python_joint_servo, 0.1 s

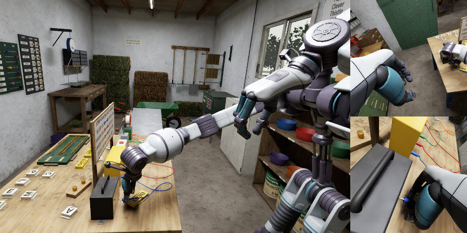R joints 74 5 -69 52 38 -99 138, 839 -10 31, 12 24 -96, -7 -96 -25, 0, tips 21 44 133, 27 69 136, 9 57 77. L joints 99 80 -58 141 79 -90 77, 475 291 488, 5 -18 -98, -96 -26 0, 23, tips 21 -36 153, 30 -80 155, 6 -80 154. Torso joints 544. Base. Camera 728 751 643, -11 -96 -26, -99 10 6
right.servo_j([1.300, 0.093, -1.203, 0.900, 0.670, -1.723, 2.411])
right.gripper.move(0.000)
right.move_thumb(0.021, 0.044, 0.133)
right.move_index(0.027, 0.069, 0.136)
right.move_middle(0.009, 0.057, 0.077)
left.servo_j([1.732, 1.402, -1.006, 2.456, 1.375, -1.575, 1.345])
left.gripper.move(0.023)
left.move_thumb(0.021, -0.036, 0.153)
left.move_index(0.030, -0.080, 0.155)
left.move_middle(0.006, -0.080, 0.154)
torso.move(0.544)
base.move(0.000, 0.000, 0.000)

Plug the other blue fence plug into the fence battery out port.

right.servo_j([1.302, 0.086, -1.203, 0.885, 0.669, -1.717, 2.406])
right.move_thumb(0.024, 0.055, 0.127)
right.move_index(0.029, 0.057, 0.128)
left.gripper.move(0.024)
left.move_thumb(0.022, -0.036, 0.153)
